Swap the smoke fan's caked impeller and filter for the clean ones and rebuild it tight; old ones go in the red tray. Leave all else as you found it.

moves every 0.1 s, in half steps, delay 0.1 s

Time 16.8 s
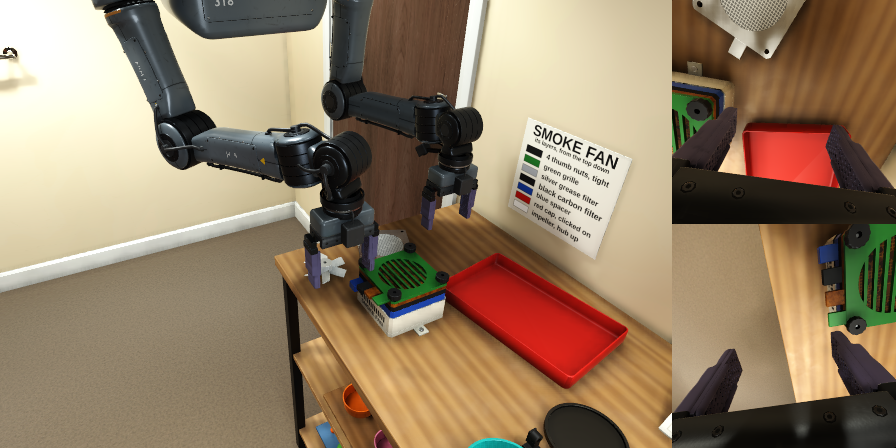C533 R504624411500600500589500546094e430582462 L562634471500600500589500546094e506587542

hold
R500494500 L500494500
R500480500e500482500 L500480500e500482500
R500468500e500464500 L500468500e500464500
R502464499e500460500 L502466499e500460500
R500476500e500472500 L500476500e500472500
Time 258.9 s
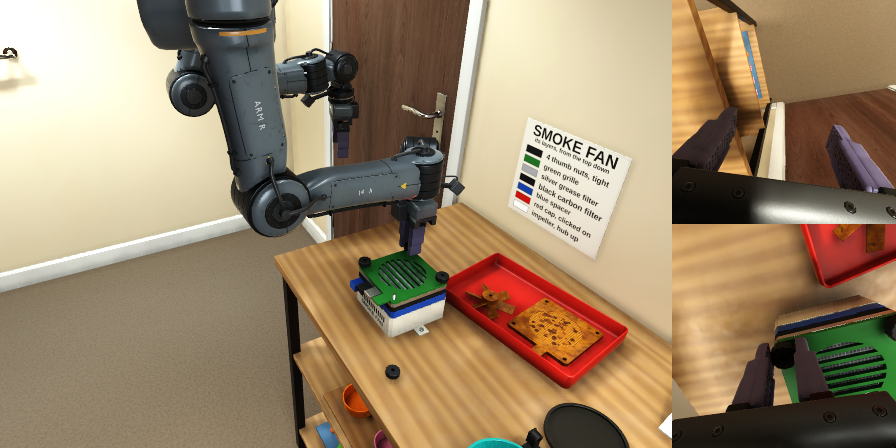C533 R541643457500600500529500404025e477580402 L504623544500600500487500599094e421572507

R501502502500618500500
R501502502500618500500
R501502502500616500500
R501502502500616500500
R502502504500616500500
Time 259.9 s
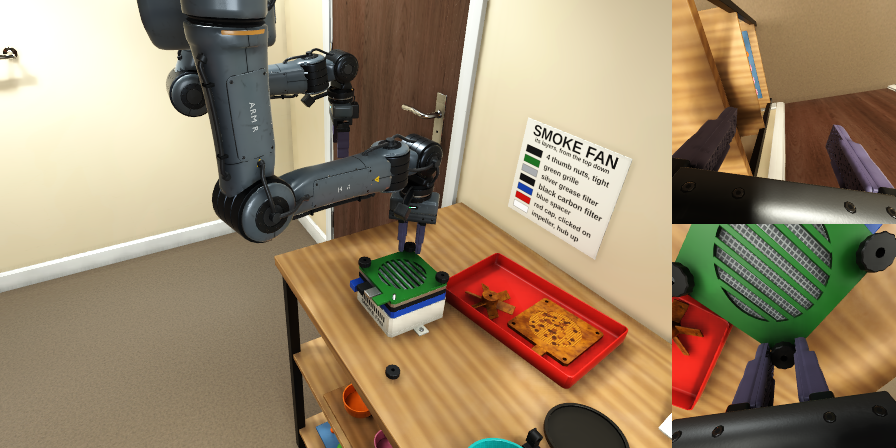C533 R541643457500600500406500535025e472580399 L504623544500600500487500599094e421572507

R503502501500618500500
R503502501500618500500
R503502501500616500500e515498522
R503502501500616500500
R503502501500618500500
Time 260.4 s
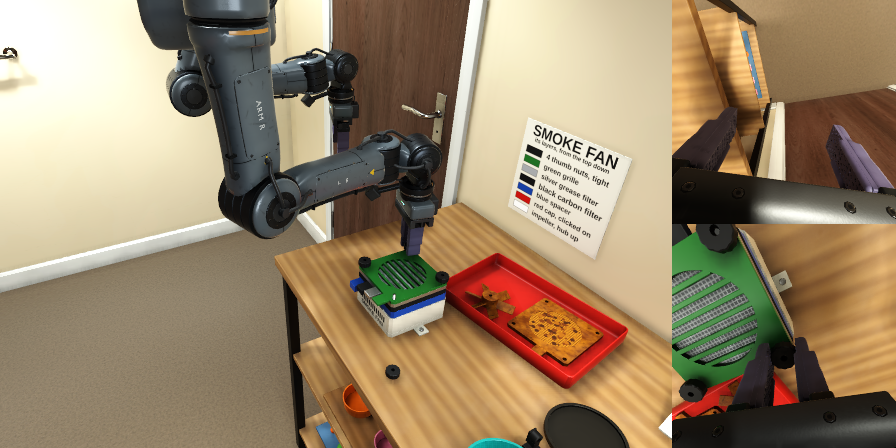C533 R541643457500600500478500598025e474580402 L504623544500600500487500599094e421572507

R503502501500616500500
R503502501500616500500
R502502499499618498500e508498523
R502502499499618498500e502498513
R502502499500616500500e498500505
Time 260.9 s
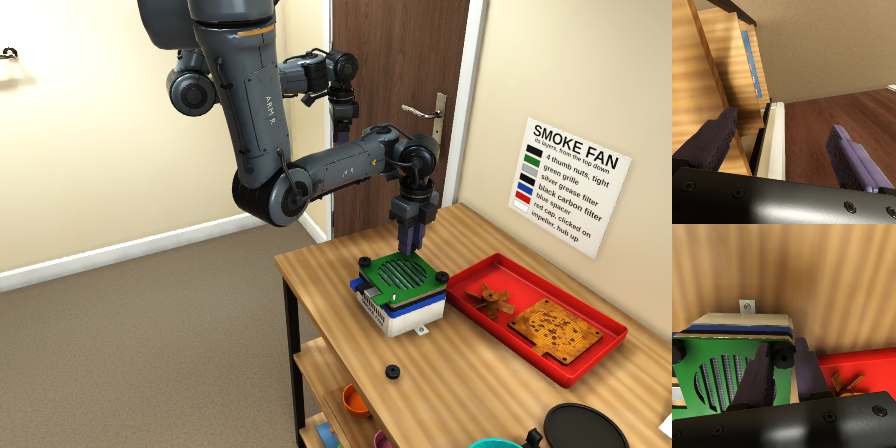C533 R541643457500600500584500554025e478580408 L504623545500600500487500599094e421572507

R502502499500616500500e499500503
R500502500500616500500e498500501
R500502500500616500500e498500501
R500502500500616500510e498500501
R500502500500616500508e498500501
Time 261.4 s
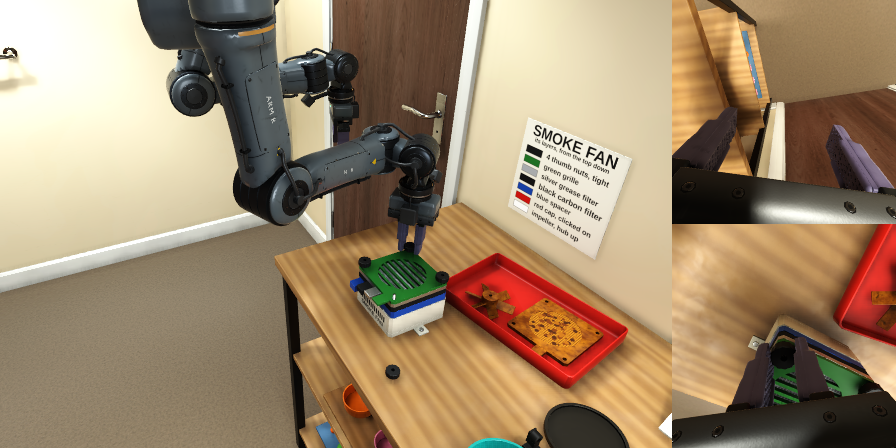C533 R541643457500600500586500449025e478580408 L504623544500600500487500599094e421572507

R500502500500608500500e499498507
R500502500500566500500
R501500502500514500500
R501498502499454498500
R502500499499408498500
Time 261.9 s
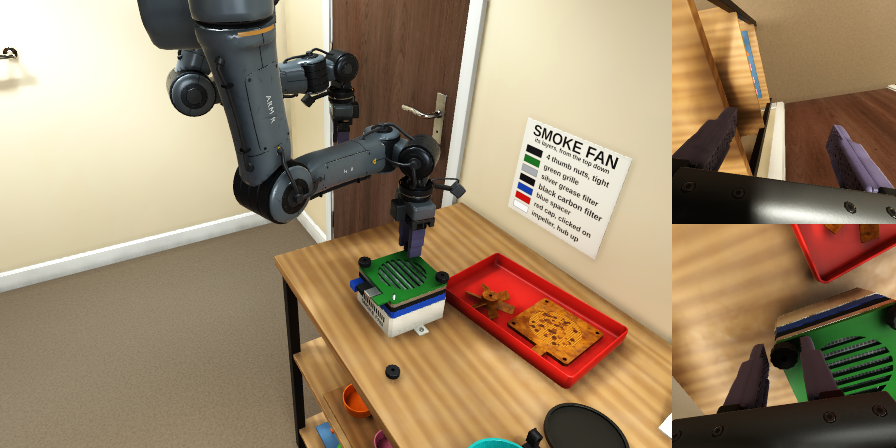C533 R541644457500600500531500405035e478580410 L504623544500600500487500599094e421572507

R499500498500386500500
R500500500501382502500
R501500502500386500500
R501500502500386500500
R500500500500384500500
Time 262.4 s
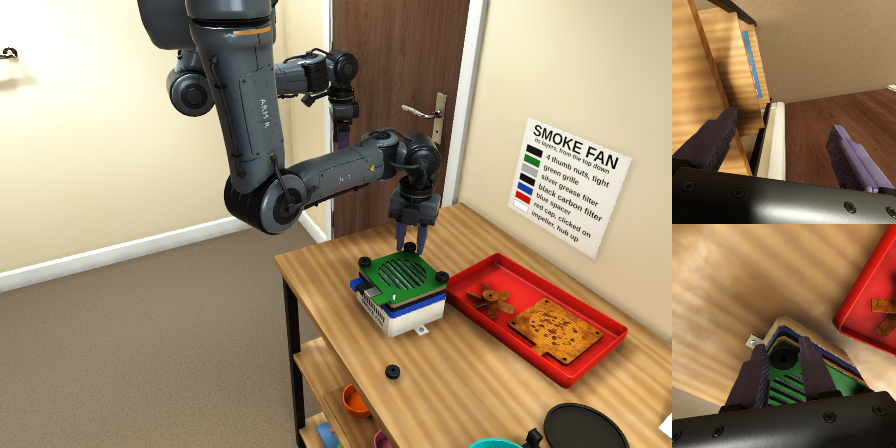C533 R541643457500600500597500476033e475580403 L504623544500600500487500599094e421572507

R500500500501384502500
R500500500501386502500
R500500500500386500500
R500500500500384500500
R500500500500384500500
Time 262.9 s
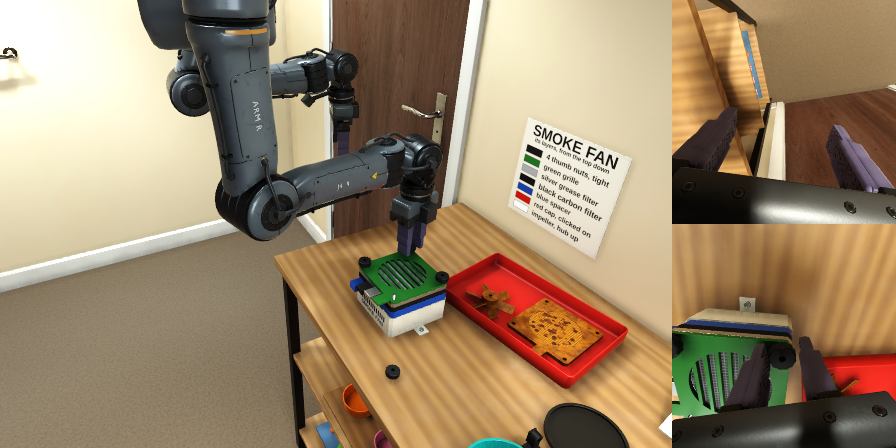C533 R541643457500600499565500576033e473580399 L504623544500600500487500599094e421572507

R500500500501386502500
R500500500501386502500
R500500500500384500500
R500500500500384500500
R500500500500386500500
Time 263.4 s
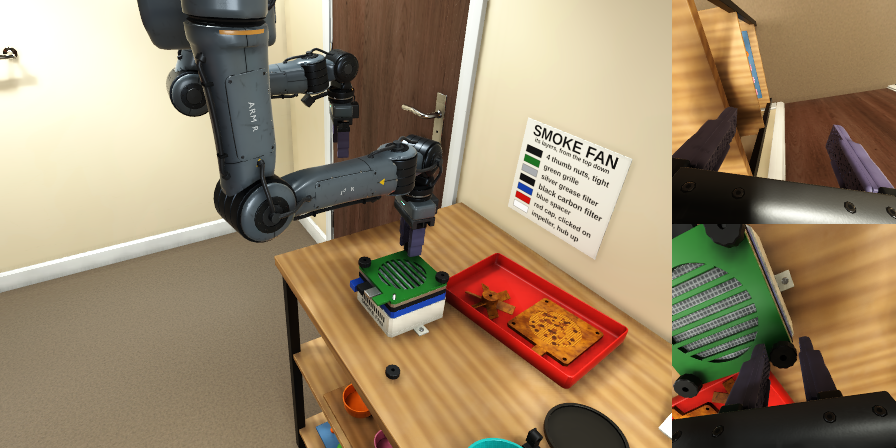C533 R541643457500600500461500592033e472580399 L504623544500600500487500599094e421572507

R501500502500384500500
R500500500500384500500
R500500500501384502500e523498516
R500500500498386501500
R501500502500386500500
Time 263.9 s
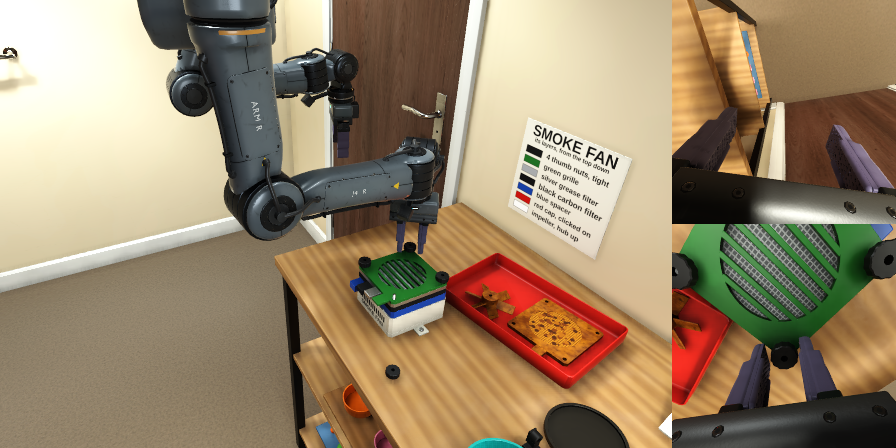C533 R541644457500600500400500507033e476580401 L504623544500600500487500599094e421571507

R498500501500384500500
R498500501500384500500e523498511
R502500499498384501500e508500507
R500500500498386501500e500500504
R498500501500386500500e499498503
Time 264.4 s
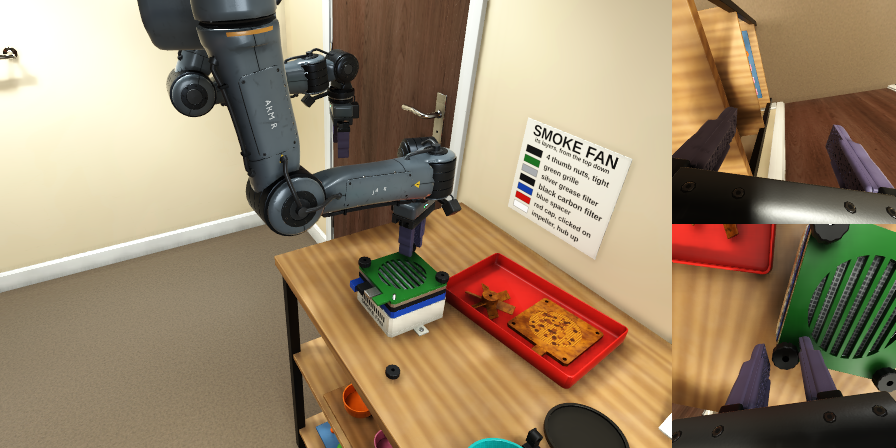C533 R541643457501600500450500414033e483580403 L504623544500600500487500599094e421572507

R500500500500384500500e501500502
R500500500500384500500e500500500
R500500500500384500467e500498500
R500500500500384500500e500498500
R500500500500392500500e502500499
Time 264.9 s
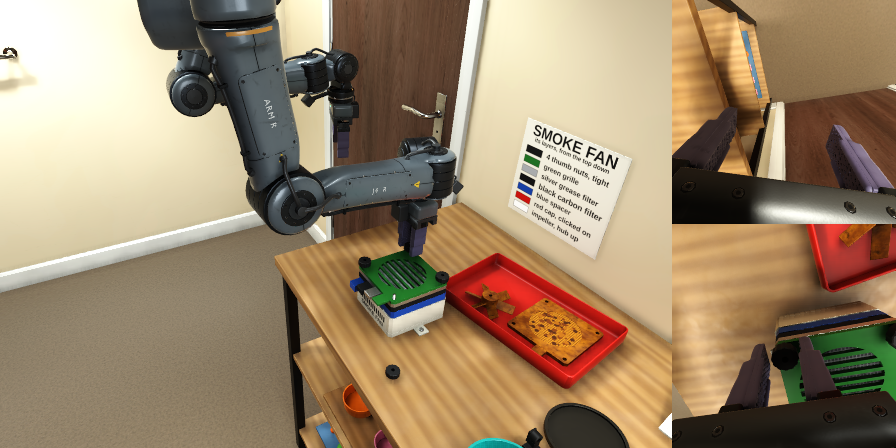C533 R541643457500600500554500416033e483580403 L504623544500600500487500599094e421572507

R500500500500432500500
hold
hold
hold
hold
hold
